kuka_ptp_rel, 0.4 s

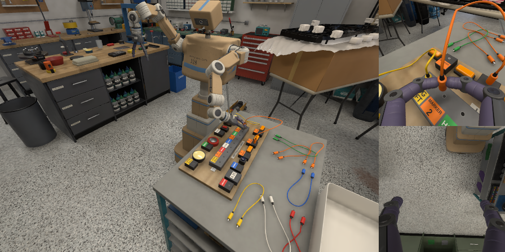R joints 147 10 -145 67 -85 63 31, 431 -292 1222, 2 0 -100, 0 100 0, 126, tips 0 -74 146, 0 74 147. L joints 88 -11 129 60 23 75 56, 338 501 929, -65 60 -47, 69 73 -1, 8, tips 0 13 129, 0 -11 130. Torso joints 527. Base. Camera 1217 723 1551, -64 -48 -60, -60 80 0

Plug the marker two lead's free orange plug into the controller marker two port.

R: PTP_REL {A1 -0.05, A2 -0.06, A3 -0.07, A4 -0.08, A5 0.03, A6 0.06, A7 -0.04}
L: PTP_REL {A1 -0.37, A2 0.28, A3 0.29, A4 -0.75, A5 -0.25, A6 0.32, A7 0.11}
L: GRIP(0.0)
L: SET_thumb({thumb_x 0.0, thumb_y 9.0, thumb_z 8.0})
L: SET_index({index_x 0.0, index_y -13.0, index_z 14.0})
